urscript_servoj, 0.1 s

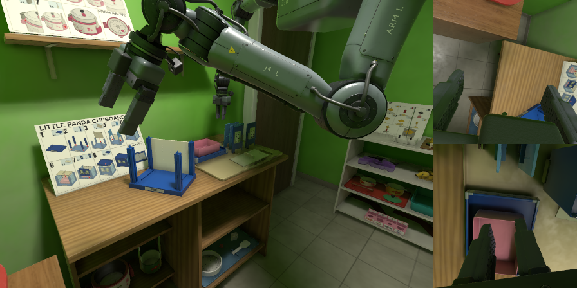R joints 11 97 -85 89 -15 6 41, 127 -667 222, 3 -2 -100, -74 67 -3, 26. L joints 8 2 -21 114 20 -91 37, 524 128 410, 49 -11 -86, 47 -80 37, 94. Torso joints 753. Base. Camera 424 587 500, -20 -92 -33, -98 21 2
servoj([0.1953, 1.6863, -1.4815, 1.5613, -0.2591, 0.1003, 0.7156]) # right
rq_move(185) # right
servoj([0.1311, 0.0408, -0.3611, 1.9964, 0.3505, -1.5807, 0.6374]) # left
rq_move(0) # left
set_torso([0.753])
set_base([0.000, 0.000, 0.0000])

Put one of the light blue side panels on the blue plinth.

servoj([0.1507, 1.6588, -1.5762, 1.4319, -0.1298, 0.1888, 0.9379]) # right
servoj([0.1316, 0.0425, -0.3624, 1.9965, 0.3508, -1.5807, 0.6387]) # left
set_base([0.000, 0.000, -0.0001])
